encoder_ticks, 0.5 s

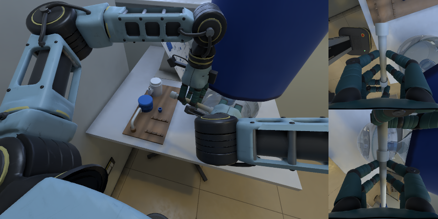R joints 114 5 -104 118 -125 89 -65, 447 59 973, 81 4 -59, 59 3 81, 8, tips 18 -13 129, 19 11 130, -19 11 130, -19 -13 130. L joints 114 46 -101 107 -72 92 61, 441 166 978, -1 0 -100, 100 3 -1, 8, tips 19 11 129, 19 -14 130, -19 -12 130, -19 13 130. Torso joints 613. Base. Head 35 48. Camera 118 46 1311, 55 38 -74, 57 -82 0
3340,2104,862,3392,621,3060,1310,8,18,-13,129,19,11,130,-19,11,130,-19,-13,130,3347,2570,900,3264,1232,3095,2744,8,19,11,129,19,-14,130,-19,-12,130,-19,13,130,613,0,0,2048,2446,2594

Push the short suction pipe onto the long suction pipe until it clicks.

3339,2102,861,3390,623,3062,1310,0,18,16,111,19,-30,96,-19,-30,96,-19,30,95,3347,2573,900,3267,1231,3096,2744,0,19,-4,121,19,11,117,-19,13,116,-19,-11,117,613,0,0,2048,2446,2594
